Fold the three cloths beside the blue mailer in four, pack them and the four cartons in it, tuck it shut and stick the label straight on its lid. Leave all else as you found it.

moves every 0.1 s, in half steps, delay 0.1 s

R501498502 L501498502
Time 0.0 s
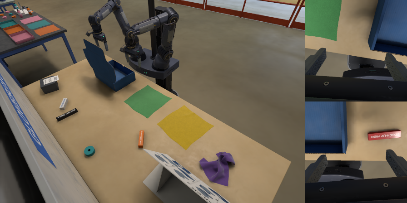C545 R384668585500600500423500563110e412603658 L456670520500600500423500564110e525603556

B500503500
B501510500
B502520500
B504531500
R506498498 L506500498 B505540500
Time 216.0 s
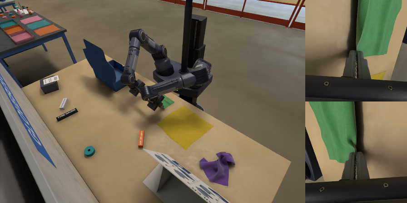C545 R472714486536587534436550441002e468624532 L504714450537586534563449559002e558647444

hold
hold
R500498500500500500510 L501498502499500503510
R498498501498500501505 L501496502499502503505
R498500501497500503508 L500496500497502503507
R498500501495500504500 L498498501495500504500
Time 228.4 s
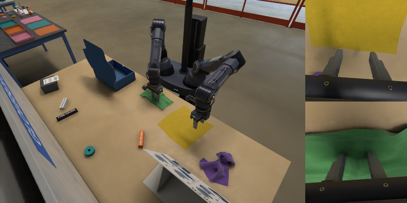C545 R493717474500600500429500571038e504611536 L553695395500600500576500564049e605631454

R501506504
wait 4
R499504504500500500497
R499506504500500500496
R499506504500500500508
hold
hold
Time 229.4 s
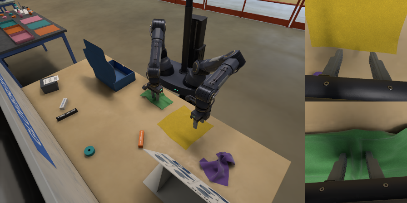C545 R493717474500600499429500571033e504611536 L553695395500600500576500564049e605631454

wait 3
R501504504502500499497
hold
R499506504
hold
R499506504
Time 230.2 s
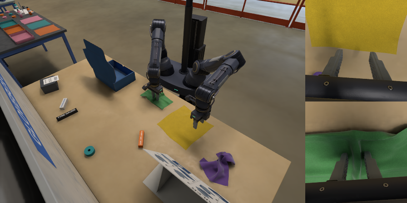C545 R493717474500600500429500571030e504611536 L553695395500600500576500564049e605631454

hold
R499506504500500500496
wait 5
R499506504500500500496
hold
hold
hold
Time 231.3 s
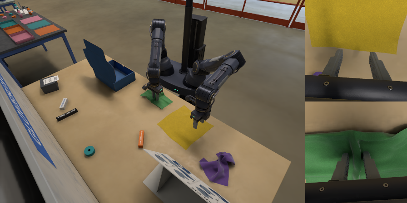C545 R493717474500600499429500571026e504611536 L553695395500600500576500564049e605631454

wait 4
R499504504500500500496
hold
R501506504
hold
hold
hold
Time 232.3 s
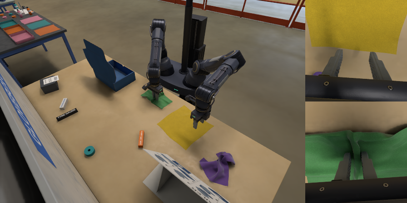C545 R493717474500600499429500571019e504611536 L553695395500600500576500564049e605631454

hold
hold
R499506504502500499496
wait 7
R499506504500502500495
hold
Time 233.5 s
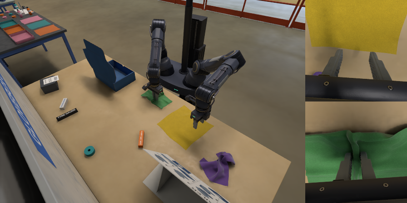C545 R493717474500600500429500570016e504611536 L553695395500600500576500564049e605631454

hold
hold
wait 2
R499506504500500500497
hold
hold
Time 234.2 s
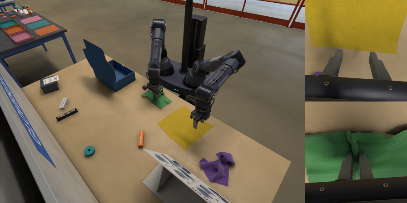C545 R493717474500600499430500571011e504611536 L553695395500600500576500564049e605631454

hold
R501504504500500500496
hold
R499506504
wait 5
R502506506
hold
hold
R499504504
hold
hold
hold
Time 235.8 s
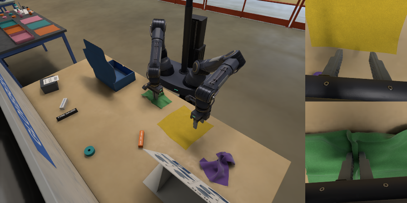C545 R493717474500600499429500571011e504611536 L553695395500600500576500564049e605631454

hold
R499502504
hold
R499500504
hold
R501498504
hold
R499494503
R499492503
R500490500
R500488500
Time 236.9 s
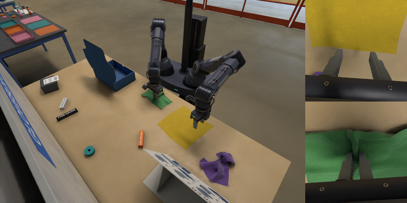C545 R493716475500600500430500571011e504610537 L553695395500600500576500564049e605631454

R499486503
R499484504
R501482502
R501480502
R501480502
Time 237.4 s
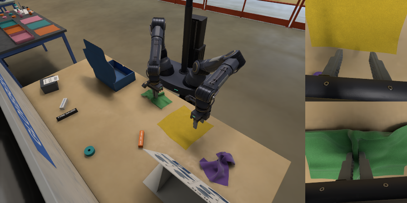C545 R493712474500600500430500571011e504609539 L553695395500600500576500564049e605631454

R501480502
R499484503
R499486503
hold
hold
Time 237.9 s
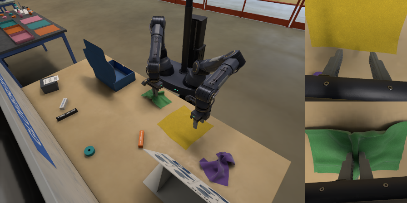C545 R493708474500600499430500571011e503608541 L553695395500600500576500564049e605631454

hold
R501496502
R501490502
R499486503
R499486503
R501484502
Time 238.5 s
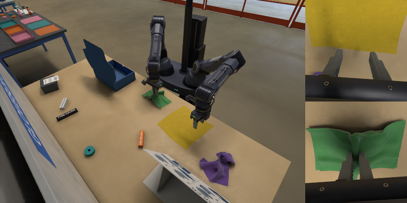C545 R493706474500600500430500571011e503607542 L553695395500600500576500564049e605631454

R501484502
R499484503
R499486503
R501490502
hold
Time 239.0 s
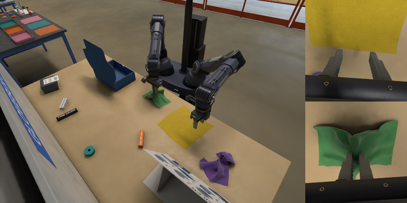C545 R493702474500600500430500571011e503607543 L553695395500600500576500564049e605631454

hold
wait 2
R499502503
R499504503
R498508501
R496512499
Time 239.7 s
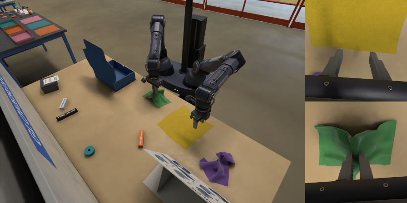C545 R493703474500600500430500571011e503607543 L553695395500600500576500564049e605631454

R495516497
R494516496501498497500
R494516496
R492516496500500500500
R492516496
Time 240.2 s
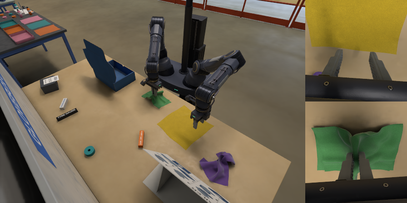C545 R492707473501600500429500570011e502608540 L553695395500600500576500564049e605631454

R492516496
R492516496
R492516494
R492516494
R492516494
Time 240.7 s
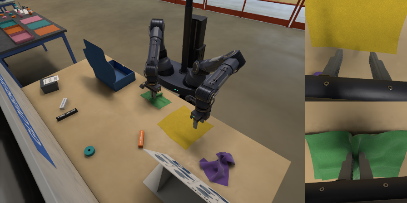C545 R490712471500600500429500571011e501611536 L553695395500600500576500564049e605631454

R494514496
R495512497
R496508499
R497504499
hold
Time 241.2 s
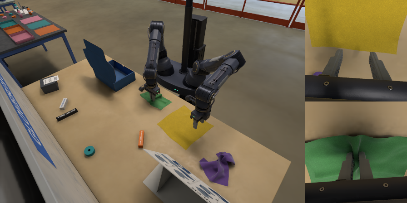C545 R488716469500600500429500571011e501613533 L553695395500600500576500564049e605631454

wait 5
R499498503
R499498503500500500506
hold
R501498502500500500510
R501496502
hold
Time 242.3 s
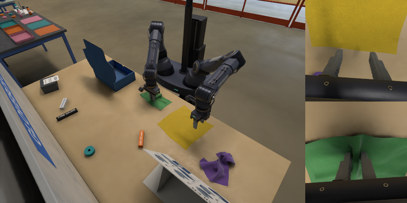C545 R488716469500600500429500571021e501613533 L553695395500600500576500564049e605631454

hold
R499498503
R499496503498500501500
R499496503498500501507
hold
R499498503500500500511
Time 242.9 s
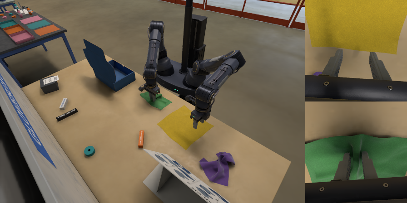C545 R488715469500600500429500571021e501612533 L553695395500600500576500564049e605631454

R498498501
R496496499
R493496498
R492496496500500500504
R490498495
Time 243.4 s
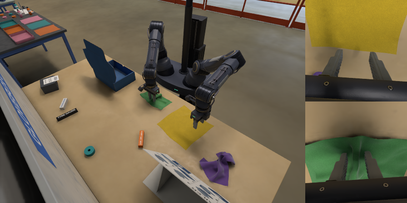C545 R487715469500600500429500571032e500613533 L553695395500600500576500564049e605631454

R491498497
R491498497
R492500496
R492502496
R492502496
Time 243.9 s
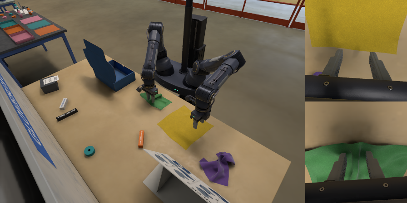C545 R484715467500600500429500571036e499614531 L553695395500600500576500564049e605631454

R492502496
R495502497
R497502499
R497500499
R498500501
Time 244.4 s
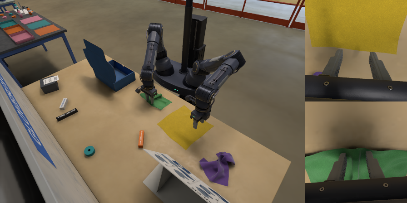C545 R483715465500600500429500571036e498615530 L553695395500600500576500564049e605631454

hold
R499500503
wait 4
R501502502
R501506502
R499506504
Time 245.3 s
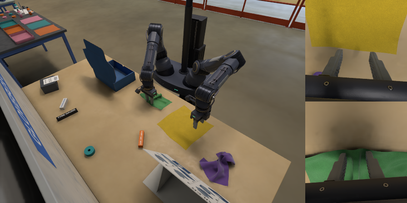C545 R483716465500600500429500571036e498615530 L553695395500600500576500564049e605631454

R499506504
R499506503
hold
R501498502
hold
hold
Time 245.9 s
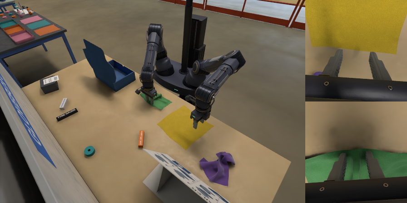C545 R483717465500600500429500571036e498616529 L553695395500600500576500564049e605631454

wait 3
R499500503498500501495
R499502503
R501504502
hold
hold
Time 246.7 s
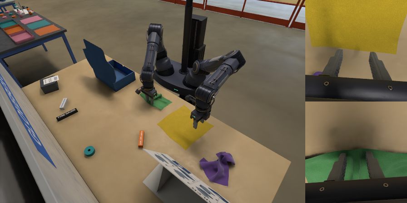C545 R483717465500600499429500571032e498615529 L553695395500600500576500564049e605631454

hold
hold
hold
R499504503500500500496
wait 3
R499504504500500500495
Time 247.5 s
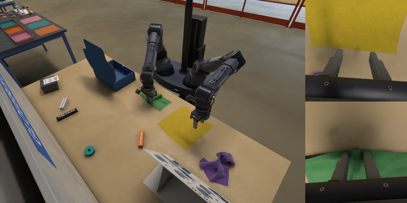C545 R483717465500600500429500571027e498615529 L553695395500600500576500564049e605631454

hold
hold
hold
R501504504500500500496
hold
R501504502500500500497
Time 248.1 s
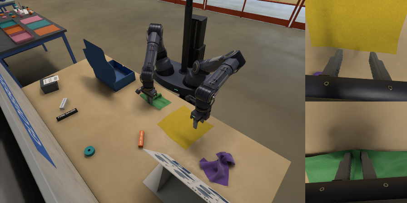C545 R483717465500600499429500571019e498615530 L553695395500600500576500564049e605631454

hold
hold
hold
R499504504500500500497
hold
hold
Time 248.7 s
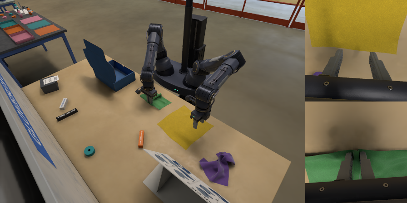C545 R483717465500600499429500571014e498615530 L553695395500600500576500564049e605631454

hold
R501504504500500500496
hold
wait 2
R499504503500500500496
R499504503500500500504
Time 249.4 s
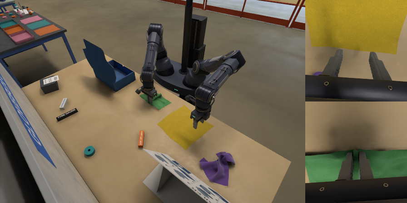C545 R483717465500600499429500571010e498615530 L553695395500600500576500564049e605631454

R501504504500500500505
hold
R499504504500500500490
hold
hold
R501504502
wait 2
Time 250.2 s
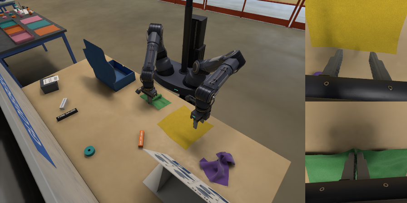C545 R483717465499600499429500571003e498615530 L553695395500600500576500564049e605631454

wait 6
R501502504501500497500
R501500504
R501494504503502497500
R501486504504502494500
R501480504506500494500
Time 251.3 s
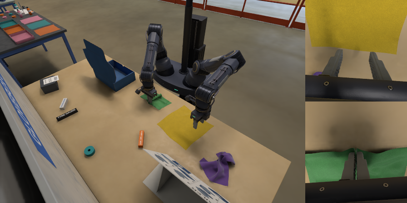C545 R483716466502600501430500571003e498615530 L553695395500600500576500564049e605631454

R502476506508500493500
R502476506508500493500
R501476504508500491500
R502474506508500491500
R504474505508500491500
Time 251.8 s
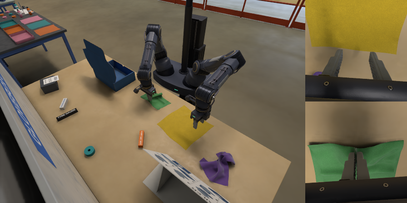C545 R483710466509599509430500571003e494616529 L553695395500600500576500564049e605631454

R504474507506500494500
R504476507508500493500
R504474507508500491500
R505474509508500491500
R508474510508500491500
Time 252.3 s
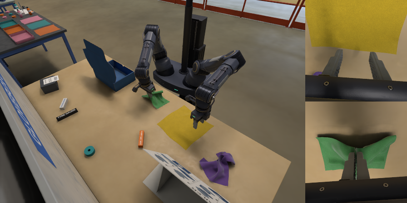C545 R485703468517597516430500571003e492616529 L553695395500600500576500564049e605631454

R508474510508500493500
R505478509506500494500
R504482507504500494500
R504488505
R504492505501500497500
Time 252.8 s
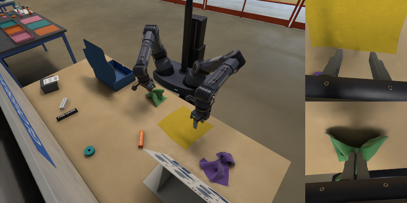C545 R486698469522595521430500571003e491617529 L553695395500600500576500564049e605631454

R501494504
hold
hold
hold
R501496504502500499500
R501492504
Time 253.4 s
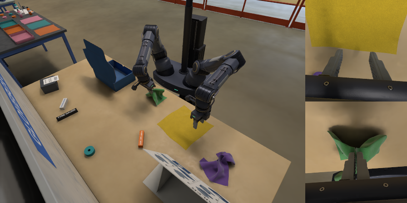C545 R487697469523595522430500571003e491617529 L553695395500600500576500564049e605631454

R504486505503500497500
R505482509506500494500
R508476510508500491500
R508472510508500491500
R508472512510500491500
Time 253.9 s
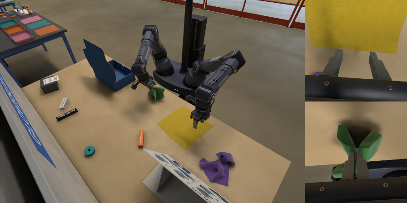C545 R488692471528592527430500571003e490617529 L553695395500600500576500564049e605631454

R508470512510500491500
R508470512510498491500
R510470511510498491500
R510472511510500491500
R508472512510500491500
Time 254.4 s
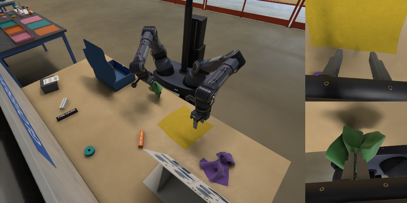C545 R491684473535586536429500570003e488618528 L553695395500600500576500564049e605631454

R508472512510500491500
R508470512510500491500
R510472511510500491500
R510476511510500492500e485508494
R510486511510500492500e454514500
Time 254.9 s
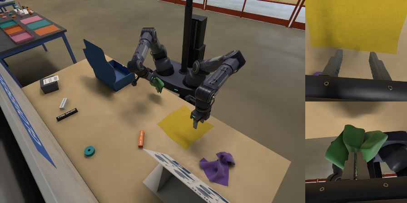C545 R493677476542580543429499570003e486620527 L553695395500600500576500564049e605631454

R505490509506500494500e422522507
R500484506501502496500e416526513
R499482504e446518509
hold
hold
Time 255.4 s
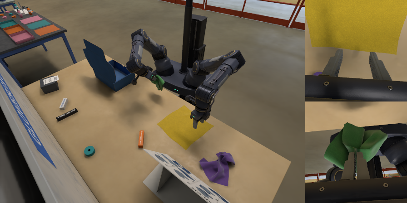C545 R494674477545577545430500571003e471624529 L553695395500600500576500564049e605631454

R501500502
hold
hold
hold
hold
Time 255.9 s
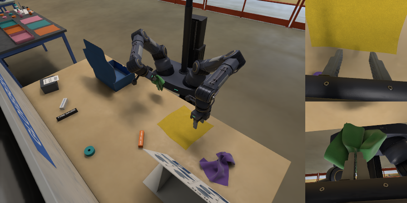C545 R494674477545577545430500571003e471624529 L553695395500600500576500564049e605631454

hold
hold
hold
hold
hold
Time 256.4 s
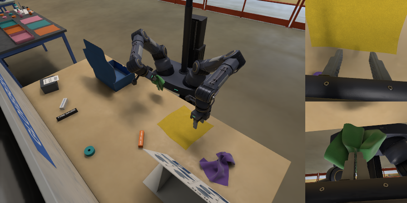C545 R494674477545577545430500571003e471624529 L553695395500600500576500564049e605631454

hold
hold
hold
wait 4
L497496505501500502500
L497494509503500503500
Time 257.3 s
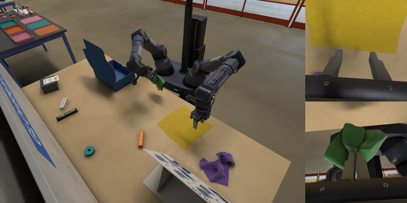C545 R494674477545577545430500571003e471624529 L553695395500600500576500564049e605631454

L494490515508500506500
L490488520512500511504
L483484526516498516500
L481482533518498517508
L480480540523498520500
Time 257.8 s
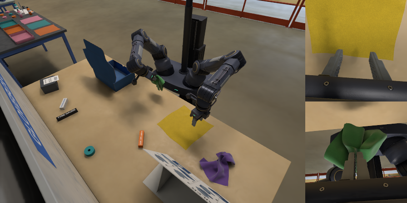C545 R494674477545577545430500571003e471624529 L551693399492599509576501565053e606631454

L474478544526498523504
L474480544526498523500
L475482546525498524503
L474482550525498524500
L474482550526500523504
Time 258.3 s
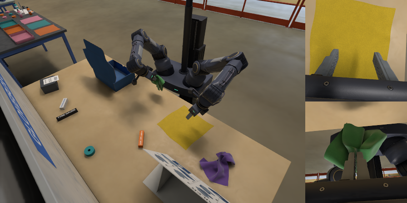C545 R494674477545577545430500571003e471624529 L545688410472591531575501566064e610634454

L473484551526500523500
L473486551526498523504e522524495
L474488550526498523500
L474490550526498523505
L471492554525498524500
